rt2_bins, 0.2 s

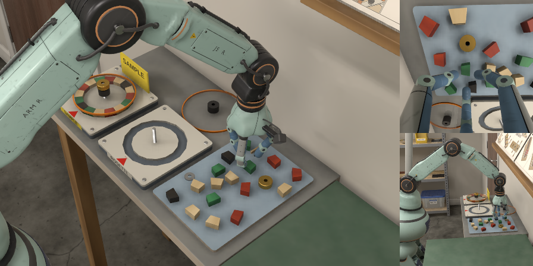R 553 -84 52, 0 1 -100, -88 47 0, 34, tips 0 -25 147, 22 13 147, -22 13 147. Base. Camera -82 -757 1002, 43 58 -69, 80 -60 -1

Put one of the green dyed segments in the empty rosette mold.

0 128 127 125 128 128 128 193 128 128 128 128 128 128 128 128 128 128 128 128
